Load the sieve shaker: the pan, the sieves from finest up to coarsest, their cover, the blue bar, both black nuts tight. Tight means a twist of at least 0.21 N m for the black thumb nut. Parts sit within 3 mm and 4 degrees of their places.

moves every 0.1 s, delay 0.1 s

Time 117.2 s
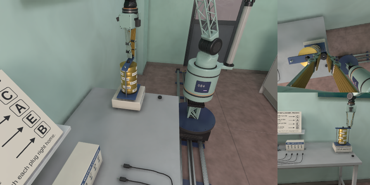C533 R493591510500600500554500584027e589459561

R500500499500540500500
R500500499500540500500
R500500499500539500500
R500500499500539500500
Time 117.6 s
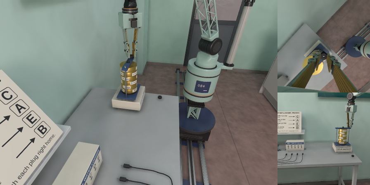C533 R493591510500600500593500536027e589459561

R500500499500540500500
R500500499500540500500
R499500499500540500500
R499500499500540500500
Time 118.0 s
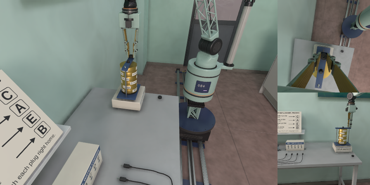C533 R493591510500600500597500476027e589459561

R499500499500539501500
R499500499500539501500
R499500499500540500500
R499500499500540500500
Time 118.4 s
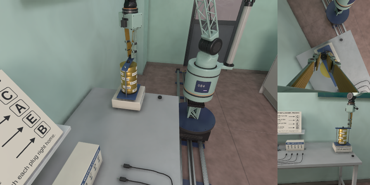C533 R493591510500600500565500424027e589459561

R499500499500539501500
R499500499500539501500
R499500499500540500500
R499500499500540500500
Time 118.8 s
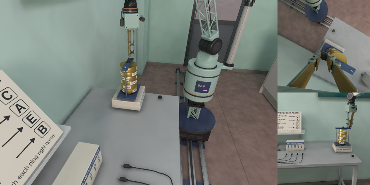C533 R493591510500600500509500400027e589459561

R499500500500540500500
R499500500500540500500
R499500500500539500500
R499500500500539500500
